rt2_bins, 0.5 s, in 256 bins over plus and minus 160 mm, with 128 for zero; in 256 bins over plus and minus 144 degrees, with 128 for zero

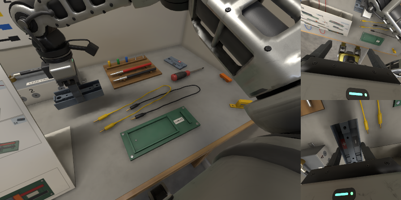R 485 8 90, 1 0 -100, -100 4 -1, 58. L 335 69 394, 0 0 -100, 0 -100 0, 110. Base. Head -30 47. Camera 109 -40 374, 59 -34 -73, -50 -86 0

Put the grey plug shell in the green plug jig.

0 62 51 134 128 128 128 143 128 128 128 128 128 128 0 128 128 128 128 128
